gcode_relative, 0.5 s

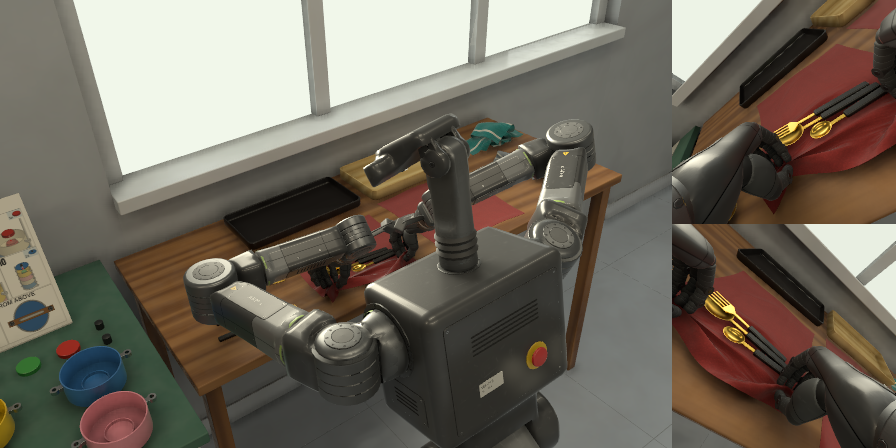R 459 -207 13, 1 0 -100, 100 0 1, 7, tips 16 40 121, 21 61 123, 4 64 123, -12 63 121, -28 65 110. L 474 -18 13, 1 0 -100, -100 0 -1, 5, tips 17 -42 120, 21 -60 123, 4 -63 123, -13 -62 122, -28 -64 110. Base. Camera -510 584 937, 71 -44 -55, -56 -83 -6

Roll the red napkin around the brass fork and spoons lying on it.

T1 G91 G1 X-0.3 Y0.0 Z-3.2 A0.0 B0.0 C0.0 S1.0
T1 M100 (thumb) -0.1 -0.5 1.3
T1 M100 (index) -0.1 -1.6 1.4
T1 M100 (middle) 0.0 -2.0 0.9
T1 M100 (ring) 0.0 -2.8 0.0
T1 M100 (little) 0.0 -2.8 0.0
T2 G91 G1 X-0.1 Y1.0 Z-1.6 A0.0 B0.0 C0.0 S0.0
T2 M100 (thumb) 0.0 -1.0 0.4
T2 M100 (index) 0.0 1.1 0.4
T2 M100 (middle) 0.1 1.0 0.0
T2 M100 (ring) 0.0 1.9 0.0
T2 M100 (little) -0.1 2.1 0.0
